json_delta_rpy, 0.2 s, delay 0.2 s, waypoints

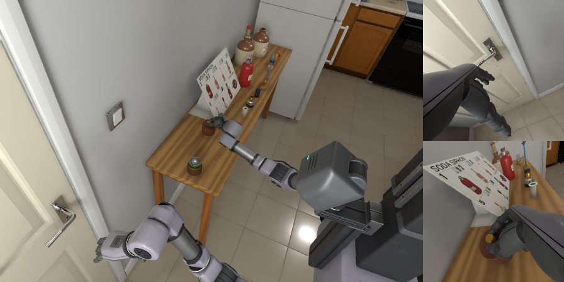R 634 -694 867, 83 -4 -56, -15 -98 -15, 6, tips 13 31 124, 22 61 125, 5 44 64, -12 41 57, -27 39 52. L 628 148 1062, 0 0 -100, -100 0 0, 96, tips 15 12 123, 26 -105 124, 5 -106 125, -16 -106 122, -40 -102 103. Base. Camera 352 398 1892, 16 -68 -72, -94 -32 9

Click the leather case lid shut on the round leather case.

{"right": {"position": {"x": -3.5, "y": 72.7, "z": 40.0}, "rotation": {"roll": 1.1, "pitch": 0.3, "yaw": 6.9}, "grip": 0.00, "thumb": {"thumb_x": 4.9, "thumb_y": 17.8, "thumb_z": -5.5}, "index": {"index_x": -2.0, "index_y": -18.3, "index_z": -7.4}, "middle": {"middle_x": 0.0, "middle_y": 0.9, "middle_z": -1.1}, "ring": {"ring_x": 0.0, "ring_y": 1.6, "ring_z": -1.0}, "little": {"little_x": 0.1, "little_y": 0.4, "little_z": -0.8}}, "left": {"position": {"x": 0.2, "y": -0.1, "z": -0.3}}, "base": {"forward": 0.0, "left": -0.3, "turn_left": 0.0}}
